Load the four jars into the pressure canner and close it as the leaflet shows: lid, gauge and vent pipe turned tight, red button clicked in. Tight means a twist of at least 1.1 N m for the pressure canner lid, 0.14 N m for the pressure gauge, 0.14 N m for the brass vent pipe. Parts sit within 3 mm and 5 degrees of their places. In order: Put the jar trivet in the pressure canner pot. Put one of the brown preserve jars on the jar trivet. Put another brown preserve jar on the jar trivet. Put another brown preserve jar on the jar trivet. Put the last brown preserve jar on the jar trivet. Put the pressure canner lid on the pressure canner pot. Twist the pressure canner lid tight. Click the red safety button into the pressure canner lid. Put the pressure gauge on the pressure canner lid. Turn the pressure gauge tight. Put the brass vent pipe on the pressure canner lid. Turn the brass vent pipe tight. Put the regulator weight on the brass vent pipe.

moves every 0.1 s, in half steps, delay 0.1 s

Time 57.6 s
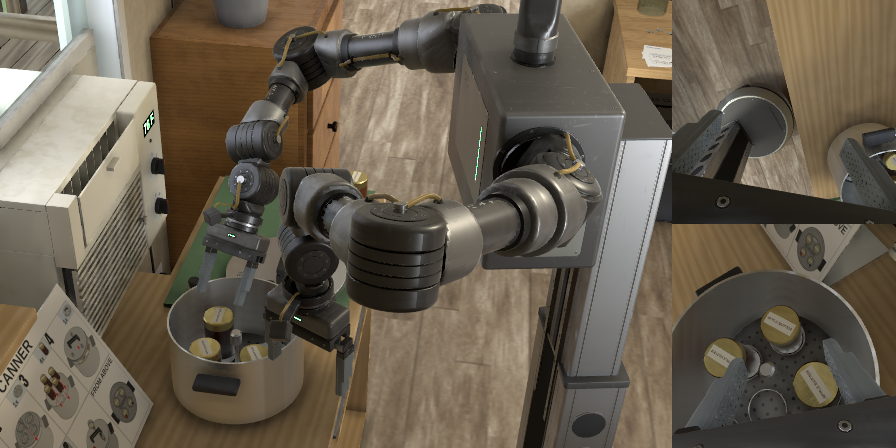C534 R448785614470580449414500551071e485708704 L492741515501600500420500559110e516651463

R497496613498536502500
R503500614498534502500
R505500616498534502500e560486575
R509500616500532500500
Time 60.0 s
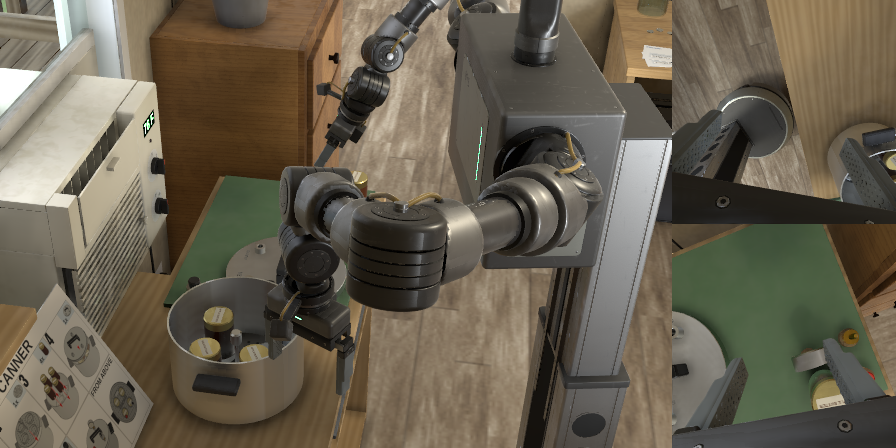C534 R498788745458590513531500595071e562678758 L492741515501600500420500559110e515651463

R599524508494532480500
R572538502493526487500
R538546503495516490500
R511544509498508494500
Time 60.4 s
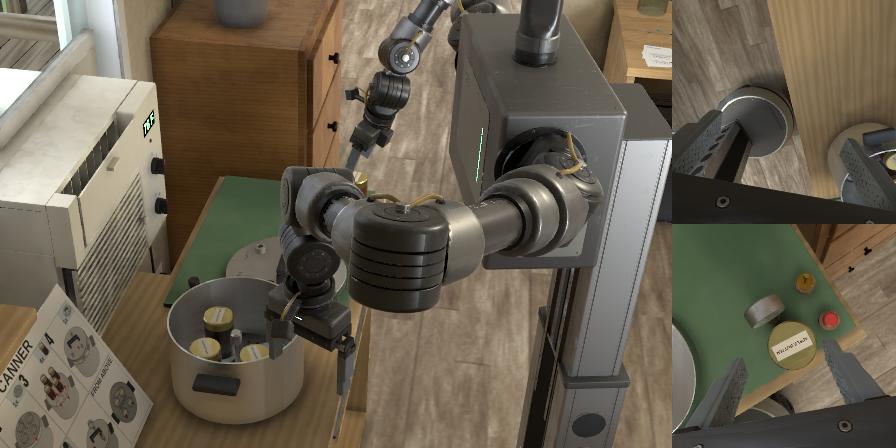C534 R516794747472595516551500586071e566676758 L492741515500600500420500559110e516651463

R499532508
R496514504
R500502500500500500500
hold
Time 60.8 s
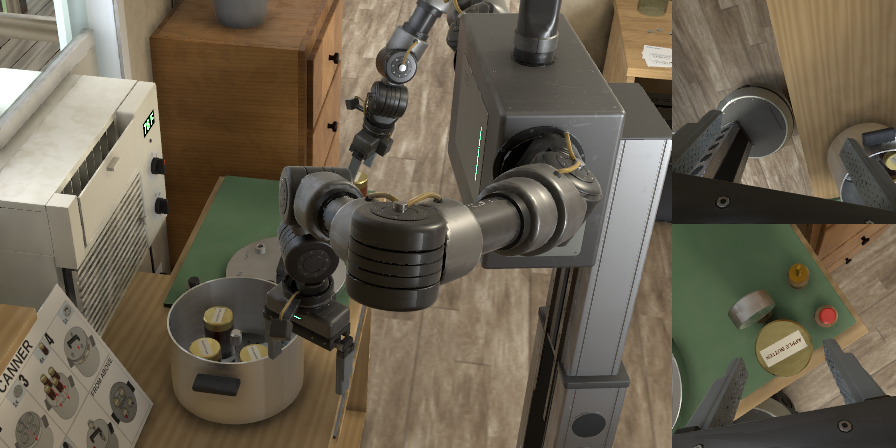C534 R516800748474595516553500585071e562680758 L492741515501600500420500559110e516651463

hold
R494514502
R490528505
R490534505
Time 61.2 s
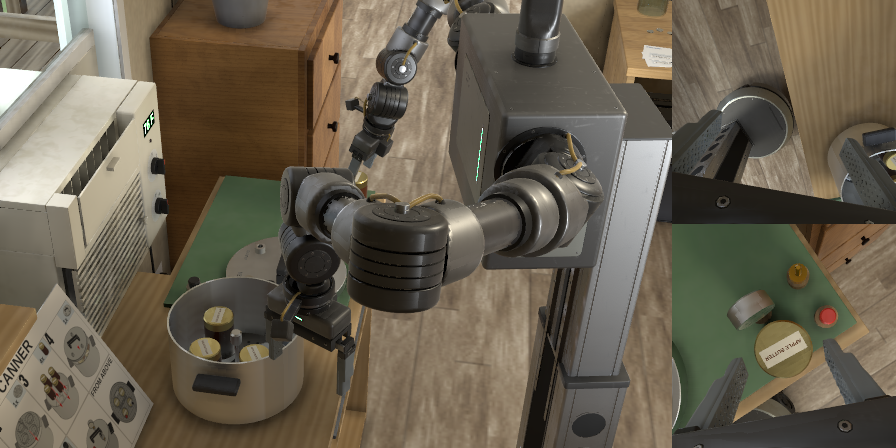C534 R515802749474595516553500585071e561680758 L492741515500600500420500559110e516651463

R492530505
R494522502
R496516502
hold
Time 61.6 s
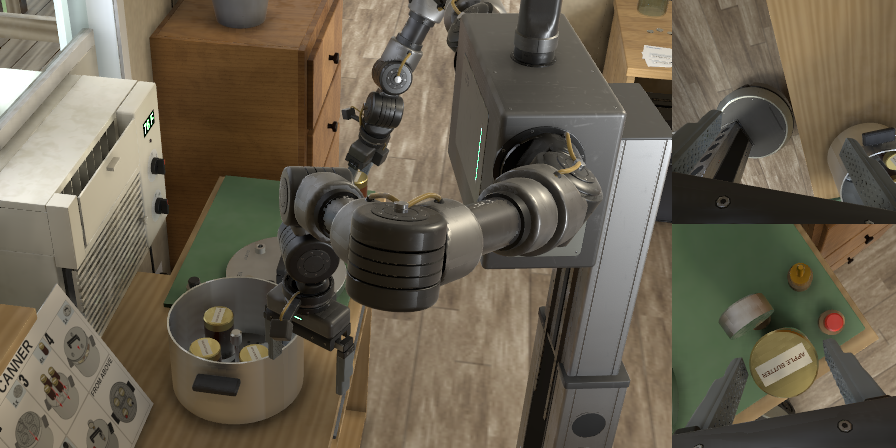C534 R514807750474595516553500585071e557685758 L492741515501600500420500559110e516651463

hold
R500500500
R500500500500500500460
R500500500500500500460
R500500500500500500460
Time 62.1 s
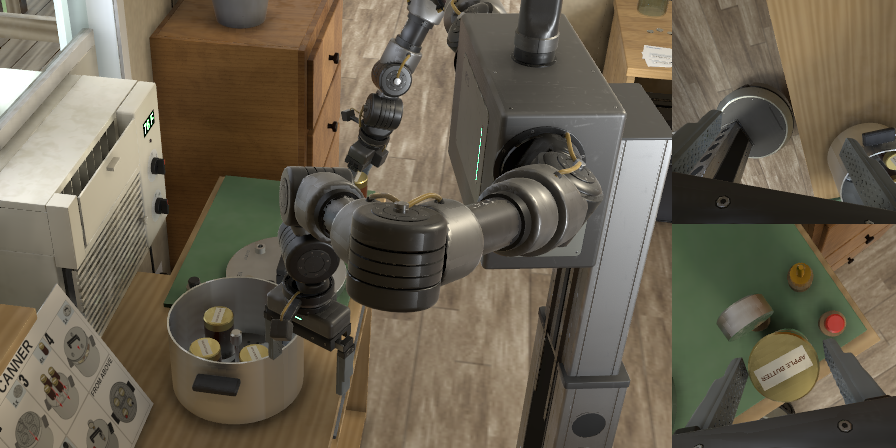C534 R513808750474595516553500585071e556686758 L492741515500600500420500559110e516651463

R500500498500500500460
R500500500500500500490
R500500500500500500490
R500488500500500500490
R500466500
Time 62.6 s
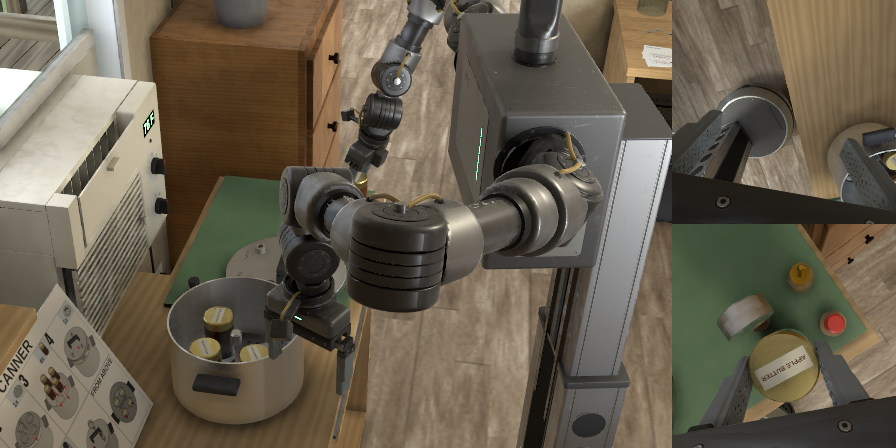C534 R513808750474595516553500585057e556686758 L492741515500600500420500559110e516651463

R500434500500494500500
R502408498500486500500
R495394490500478502500e568446502
R488396479500474502500
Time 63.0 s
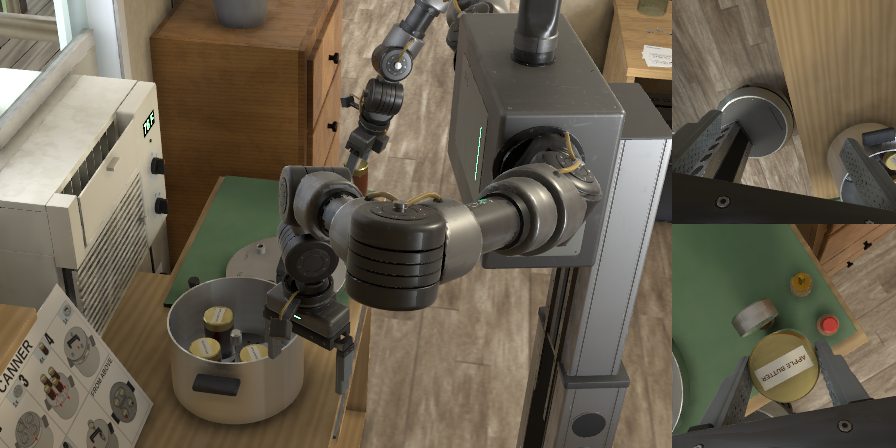C534 R513794750473595515547500588057e567675758 L492741515501600500420500559110e515651463

R464412483500474502500
R432438502500474500500
R405460498500476500500
R400476474500478500500
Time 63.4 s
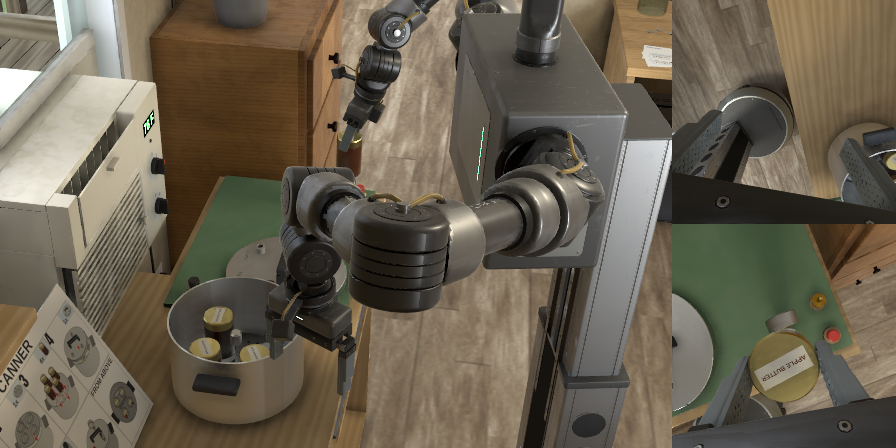C534 R507779748471595510532500595057e571672758 L492741515500600500420500559110e515651463

R407484445500478500500
R418486424500478500500
R429486413500480502500
R436486409500480502500
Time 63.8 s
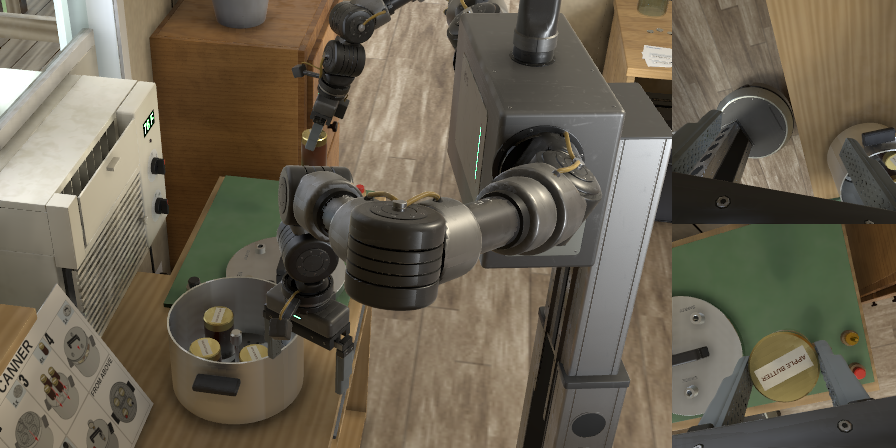C534 R487775738470595505516500599057e557679758 L492741515501600500420500559110e515651463

R440488405500482500500
R444488404500482500500
R448490402500482500500
R452488398500482500500e411524467
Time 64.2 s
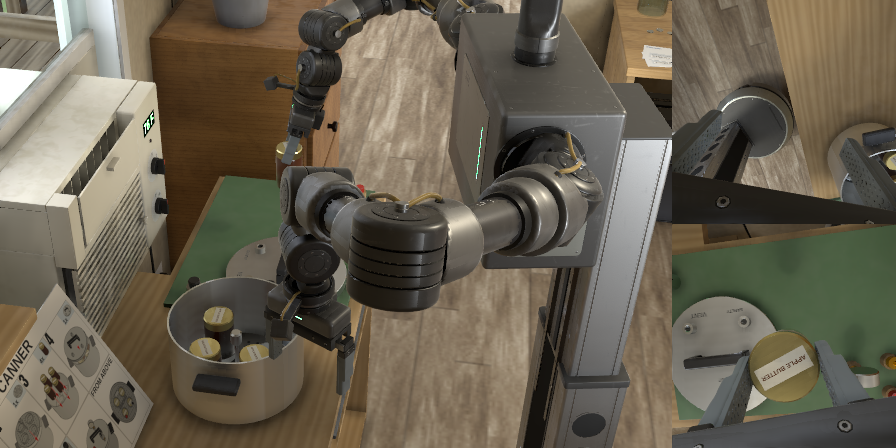C534 R473773717469595500501500600057e536689753 L492741515500600500420500559110e515651463

R458488397500482500500
R461488395500482502500
R465490394500484500500
R467488392498484500500e411508441
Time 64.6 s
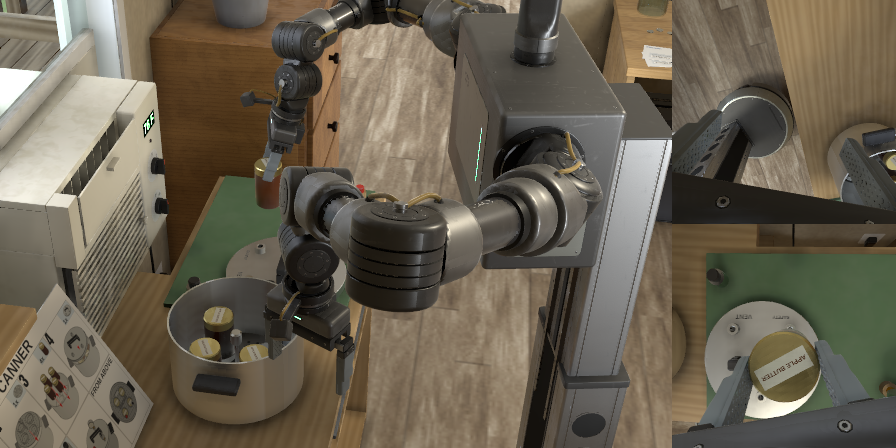C534 R465771698469595497489500599057e522692747 L492741515501600500420500559110e515651463

R469488392498482500500e413490439
R473488392500482500500e412480433
R479488391500482500500e416474427
R483488391500482502500e424476424
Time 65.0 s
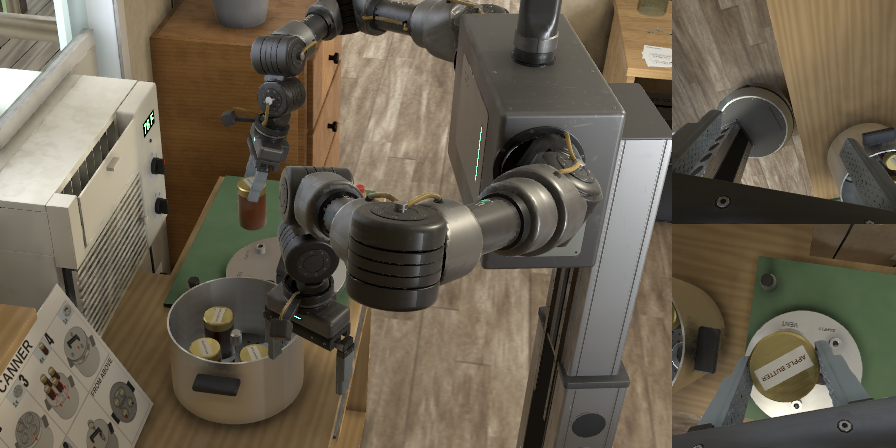C534 R458769675470595493477500597057e503692734 L492741515501600500420500559110e516651463

R485488389500482502500e427478418
R489490389500482500500e431474411
R493492388498480500500e440480409
R499494390498480500500e451494412
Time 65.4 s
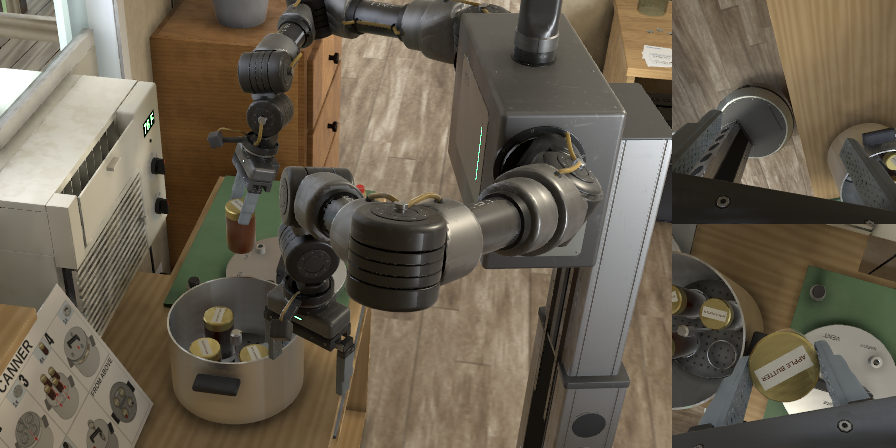C534 R454767649471595489463500593057e484686712 L492741515501600500420500559110e515651463

R509498389500478500500e455500413
R521500390500478500500
R538502401500476500500
R556504421500478500500e476490432
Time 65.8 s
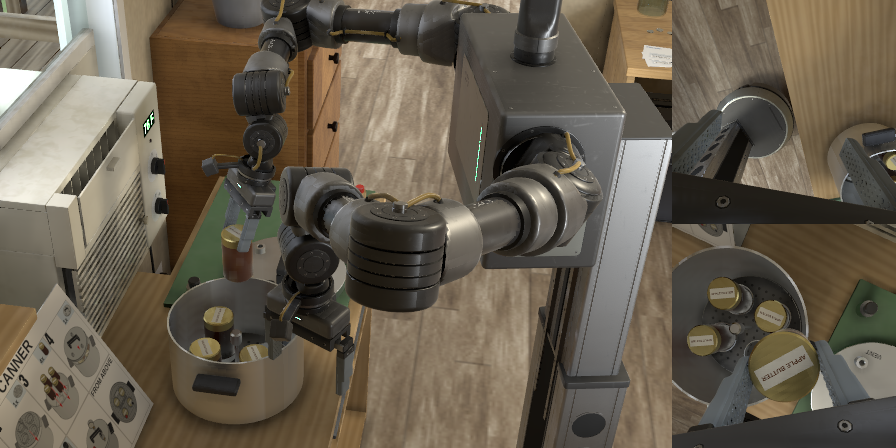C534 R457768626474595484449500586057e476687693 L492741515501600500420500559110e515651463

R562504447498482500500e486480447
R554500474498488500500e494490470
R538500493500492500500e497498488
Re500502496
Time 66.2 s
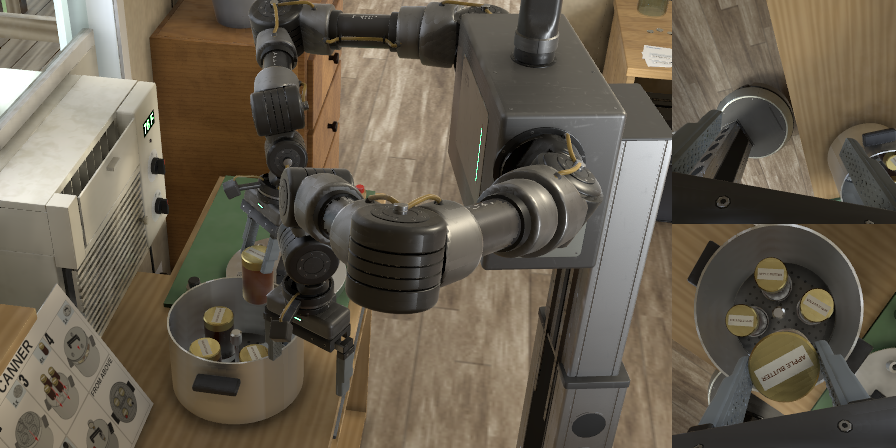C534 R467769616475595481440500580057e474685686 L492741515501600500420500559110e516651463

R504498502
hold
hold
R500520498
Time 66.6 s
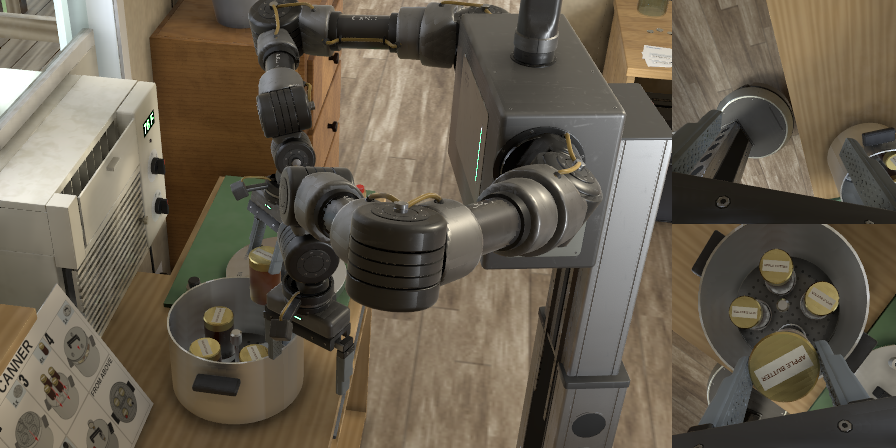C534 R469769616476595481438500579057e474685686 L492741515501600500420500559110e516651463

R500544498
R502570500
R500584502
R500592502
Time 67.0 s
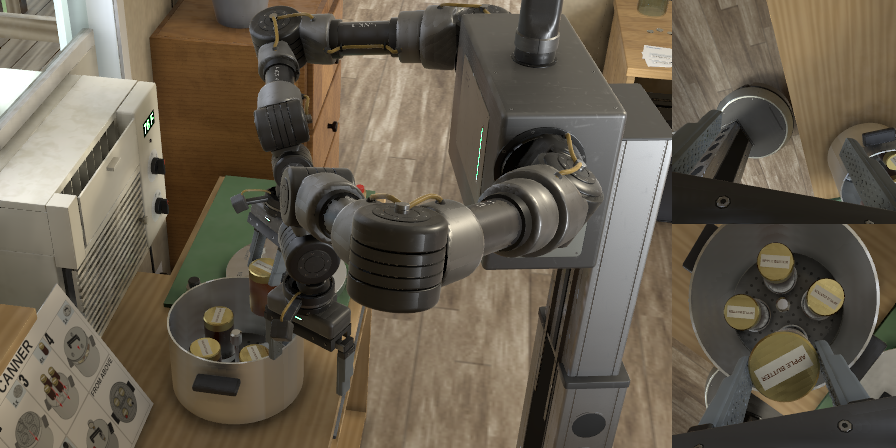C534 R469777616476595481438500579057e474692686 L492741515500600500420500559110e516651463

R500592502e516564503
R502584500
R502570502
R502552502
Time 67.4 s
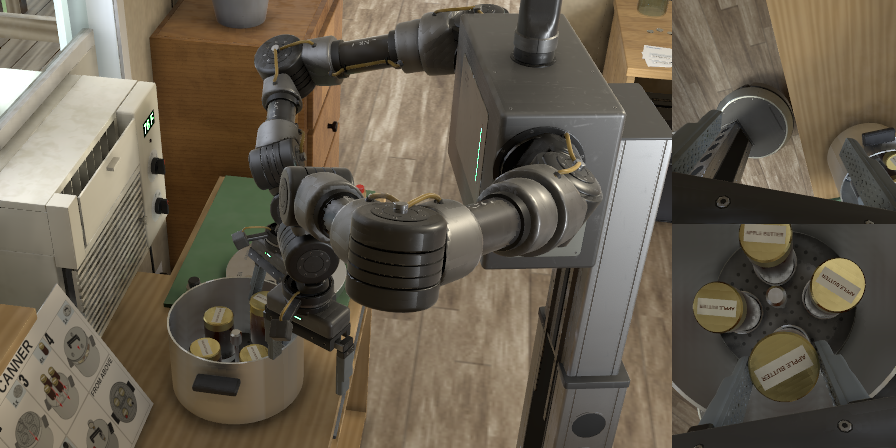C534 R469799616476595481438500579057e479709686 L492741515500600500420500559110e516651463

R500538502
R500526500
R502522500
R502512500
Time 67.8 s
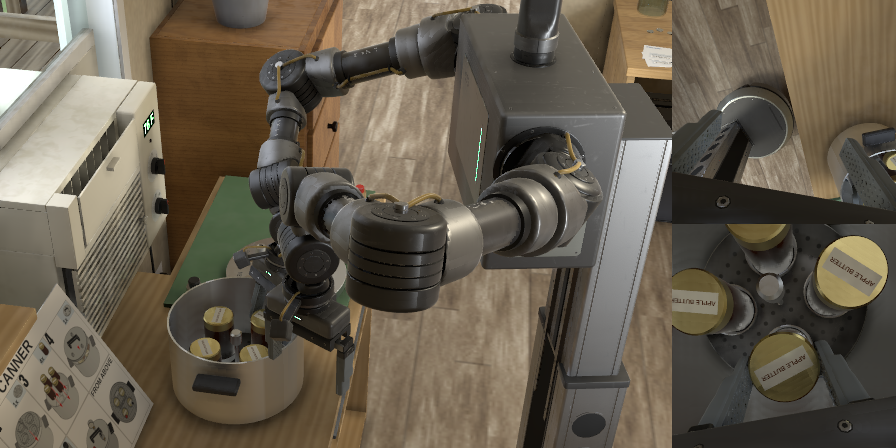C534 R469806616476595481438500579057e480713686 L492741515501600500420500559110e516651463

R502502500
hold
hold
R500502500500500500514
hold
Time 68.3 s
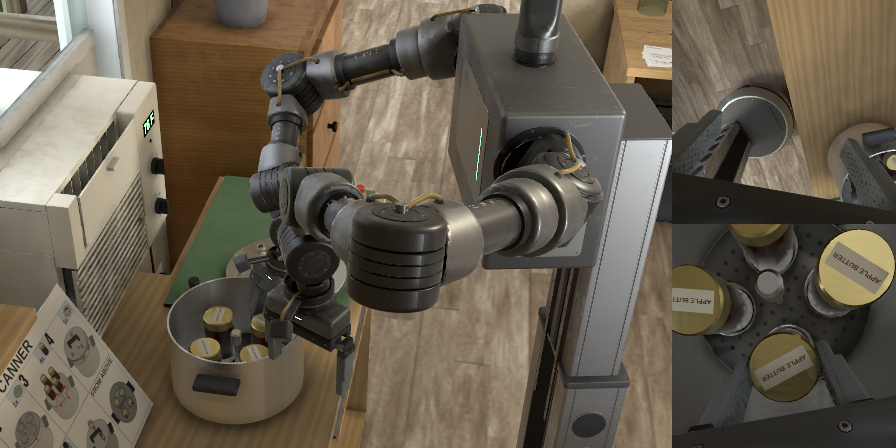C534 R469808616476595481438500579057e481714686 L492741515501600500420500559110e516651463

hold
hold
R500488500
R500466500
